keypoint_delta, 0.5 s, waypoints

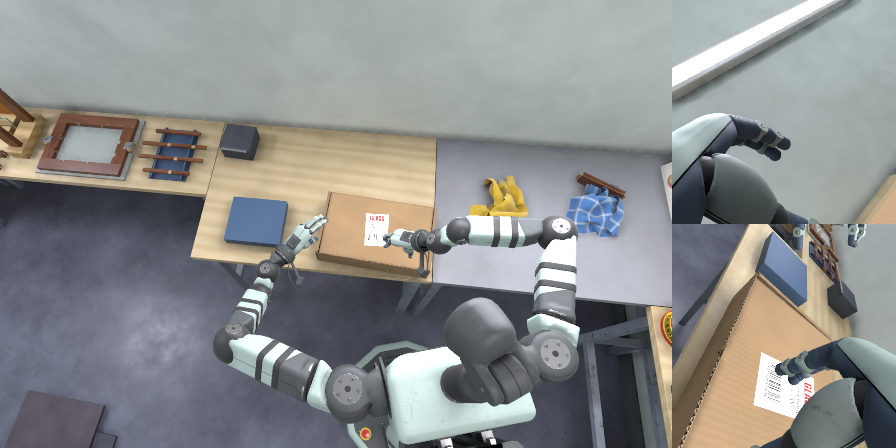R 140 1229 424, -1 100 0, -86 -1 51, 70, tips 12 -3 104, 20 78 107, 5 81 105, -9 34 55. L -102 1180 474, 57 58 58, -37 81 -45, 70, tips 12 2 105, 20 -81 106, 5 -80 105, -8 -34 55. Base. Camera 1397, -4 92 38, 100 4 0

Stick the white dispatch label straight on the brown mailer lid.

R567460440497500501504501496t501501500i500503498m501500500r500500500 L500500500498504498501497503t500500500i500500500m500500500r500500499 B500500500
